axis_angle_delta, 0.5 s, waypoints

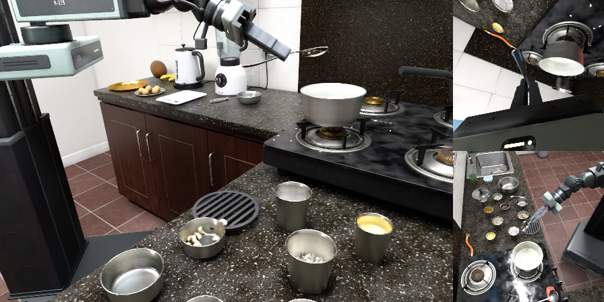R 708 -416 330, 77 -39 -51, 15 88 -45, 6. Camera 527 -1128 429, 6 91 -41, 100 -9 -5

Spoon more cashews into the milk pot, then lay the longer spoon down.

position: -2.5 -3.3 -2.4; rotation: 0.65 -0.17 -0.74 33.1; gripper: 0.0
